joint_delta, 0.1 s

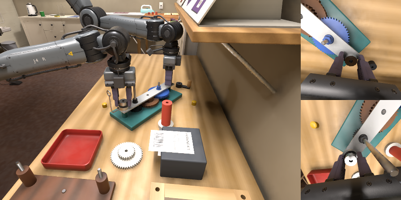R joints 6 4 -30 99 27 -103 86, 420 -104 88, 0 0 -100, 99 13 0, 33. L joints 30 -6 -10 60 -19 -91 25, 580 107 76, 0 0 -100, 9 100 0, 37. Torso joints 786. Base. Camera 560 -580 409, -8 84 -54, 100 9 0

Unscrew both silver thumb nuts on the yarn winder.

R514511471494578493721510 L515508512480374507347500 B500500500
